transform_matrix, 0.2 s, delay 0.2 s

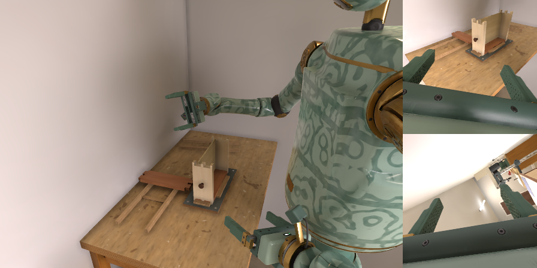R 485 -200 1183, 54 83 13, -27 32 -91, 96. L 254 120 1043, 54 -82 -18, -83 -49 -26, 110. Base. Camera 315 593 1477, 9 -90 -42, -100 -9 -2
right matrix: 0.798 -0.270 0.539 0.485 -0.454 0.319 0.832 -0.200 -0.396 -0.908 0.133 1.183; gripper: 0.096
left matrix: -0.130 -0.833 0.537 0.254 -0.291 -0.486 -0.824 0.120 0.948 -0.263 -0.179 1.043; gripper: 0.110
base: 0.000 0.000 0.000

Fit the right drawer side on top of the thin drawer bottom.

right matrix: 0.681 -0.349 0.643 0.490 -0.491 0.434 0.755 -0.205 -0.543 -0.831 0.124 1.179
left matrix: -0.130 -0.833 0.538 0.254 -0.291 -0.486 -0.824 0.120 0.948 -0.263 -0.179 1.043
